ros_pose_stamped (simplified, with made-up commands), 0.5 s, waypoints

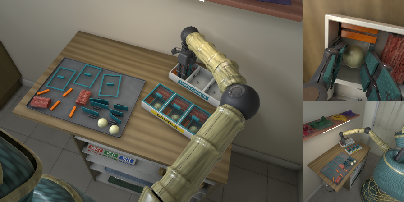R 898 -344 37, -16 -5 -98, 80 -58 -10, 39. Base. Camera 43 -258 954, 58 5 -82, 16 -99 5
pose: {position: {x: 0.8978, y: -0.3441, z: 0.0366}, orientation: {x: -0.886, y: -0.456, z: 0.086, w: 0.014}}
gripper: {position: 0.0393}
base: {forward: 0.0000, left: 0.0000, turn_left: 0.000}

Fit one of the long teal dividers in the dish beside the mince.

pose: {position: {x: 0.8988, y: -0.3355, z: 0.0795}, orientation: {x: -0.886, y: -0.456, z: 0.086, w: 0.013}}
